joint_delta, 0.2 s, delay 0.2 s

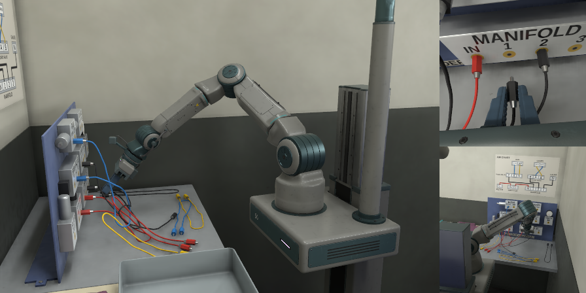R joints 79 56 57 103 100 -16 -151, 605 -337 99, 66 -6 -75, -9 -100 -1, 14. Torso joints 520. Base. Camera 648 1034 555, -30 -92 -23, -95 31 -1

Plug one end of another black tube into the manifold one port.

R485500488491490508515486 B500500500
